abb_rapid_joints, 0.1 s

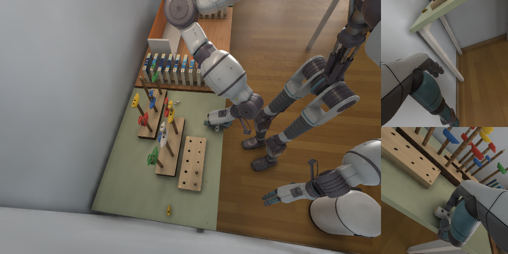R joints 91 12 -130 118 36 -100 145, 433 -9 761, 0 -15 -99, 91 -41 6, 7, tips 24 37 133, 27 74 135, 9 54 86. L joints -32 13 18 121 30 -41 -13, 249 382 652, 0 0 -100, -100 0 0, 119, tips 21 14 152, 30 -130 154, 6 -130 154. Torso joints 531. Base. Camera 622 402 1627, -6 -46 -89, -96 28 -8
T_ROB_R: MoveAbsJ [91.0,12.5,-130.4,118.4,36.4,-99.5,145.3], vmax, fine, tool0;
T_ROB_R: g_MoveTo 7.0;
T_ROB_R: Set_thumb [24.4,36.7,132.8];
T_ROB_R: Set_index [26.8,74.2,134.8];
T_ROB_R: Set_middle [9.0,54.0,85.5];
T_ROB_L: MoveAbsJ [-32.1,12.6,18.0,121.1,30.1,-41.1,-12.9], vmax, fine, tool0;
T_ROB_L: g_MoveTo 119.0;
T_ROB_L: Set_thumb [21.4,13.6,151.9];
T_ROB_L: Set_index [29.9,-129.6,153.6];
T_ROB_L: Set_middle [5.8,-130.2,154.5];
Set_torso [530.9];
Set_base [0.0,0.0,0.0];

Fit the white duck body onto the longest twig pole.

T_ROB_R: MoveAbsJ [91.1,12.5,-130.3,118.6,36.5,-99.6,145.3], vmax, fine, tool0;
T_ROB_R: g_MoveTo 0.0;
T_ROB_R: Set_thumb [25.2,42.7,130.1];
T_ROB_R: Set_index [27.7,66.6,131.4];
T_ROB_R: Set_middle [8.9,54.2,82.8];
T_ROB_L: Set_thumb [21.4,13.5,151.9];
T_ROB_L: Set_index [30.0,-129.5,153.6];
T_ROB_L: Set_middle [5.8,-130.1,154.5];
Set_base [-0.1,-0.1,0.0];
